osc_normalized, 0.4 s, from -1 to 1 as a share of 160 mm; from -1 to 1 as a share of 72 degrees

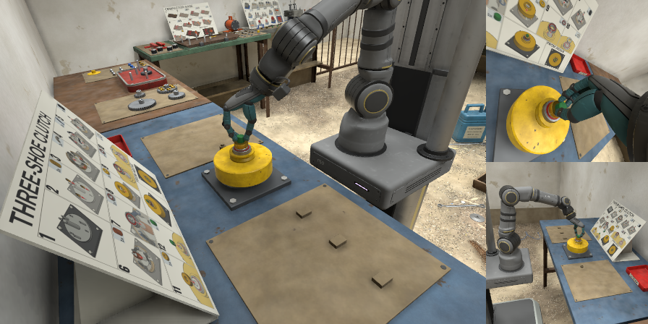R 474 2 119, 3 -2 -100, 71 -71 4, 11, tips 13 26 105, 21 50 105, 5 51 106. Base. Camera 731 495 405, -39 -75 -54, -86 51 -8

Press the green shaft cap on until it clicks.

[-0.001, -0.004, 0.042, 0.000, 0.000, 0.000, 0.45, -0.001, -0.058, 0.005, 0.003, 0.059, 0.004, 0.000, 0.052, 0.005, 0.000, 0.000, 0.000]
